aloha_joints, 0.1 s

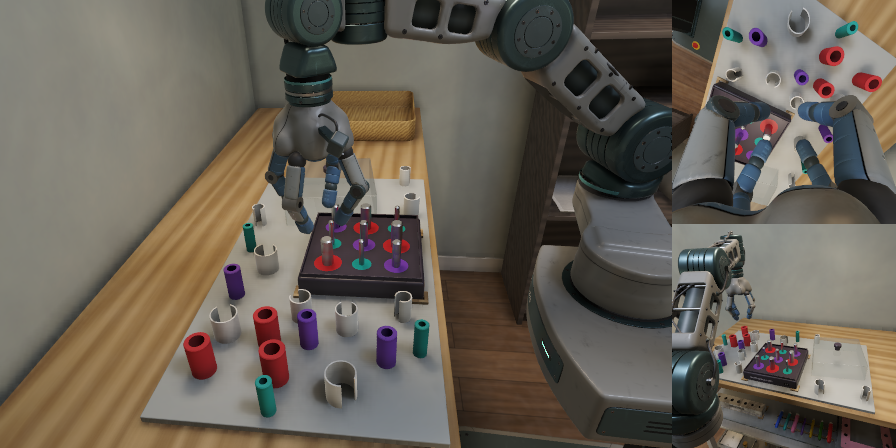R joints 98 -114 43 47 -23 90 54, 496 1 231, 0 0 -100, 97 -25 0, 53, tips 0 -36 158, 36 0 158, 0 36 158, -36 0 158. Torso joints 578. Base. Camera 366 551 552, 16 -84 -52, -99 -16 -4
[1.709, -1.996, 0.754, 0.812, -0.405, 1.576, 0.950, 0.33, 0.000, -0.036, 0.158, 0.036, 0.000, 0.158, 0.000, 0.036, 0.158, -0.036, 0.000, 0.158, 0.578, 0.000, 0.000, 0.000]

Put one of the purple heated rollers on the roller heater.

[1.718, -2.002, 0.752, 0.813, -0.408, 1.574, 0.950, 0.33, 0.000, -0.036, 0.157, 0.036, 0.000, 0.157, 0.000, 0.035, 0.157, -0.035, 0.000, 0.157, 0.578, 0.018, 0.000, 0.045]
